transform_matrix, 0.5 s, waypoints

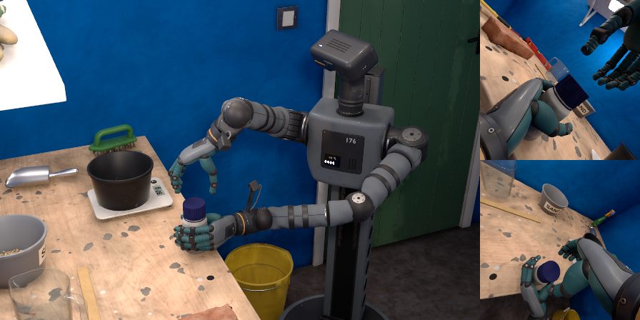R 560 -253 1062, 0 0 -100, 29 -96 0, 70, tips 15 4 124, 21 89 125, 4 89 125, -12 90 121, -27 92 108. L 566 -289 952, 28 -96 4, -95 -28 -12, 64, tips 15 -7 124, 21 -86 125, 4 -86 125, -12 -87 122, -27 -91 108. Camera 1789 399 1868, -81 -35 -47, -39 92 0
right matrix: 0.957 0.291 -0.001 0.560 0.291 -0.957 -0.003 -0.253 -0.001 0.003 -1.000 1.062; gripper: 0.070; thumb: 0.015 0.004 0.124; index: 0.021 0.089 0.125; middle: 0.004 0.089 0.125; ring: -0.012 0.090 0.121; little: -0.027 0.092 0.108
left matrix: -0.122 -0.953 0.276 0.566 0.003 -0.278 -0.960 -0.289 0.993 -0.116 0.036 0.952; gripper: 0.064; thumb: 0.015 -0.007 0.124; index: 0.021 -0.086 0.125; middle: 0.004 -0.086 0.125; ring: -0.012 -0.087 0.122; little: -0.027 -0.091 0.108

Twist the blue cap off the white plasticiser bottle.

right matrix: 0.957 0.291 0.000 0.560 0.291 -0.957 -0.003 -0.253 -0.001 0.003 -1.000 1.062; middle: 0.004 0.090 0.125; ring: -0.012 0.090 0.122
left matrix: -0.110 -0.955 0.276 0.565 -0.014 -0.276 -0.961 -0.287 0.994 -0.110 0.017 0.950; middle: 0.005 -0.086 0.125; little: -0.028 -0.090 0.108
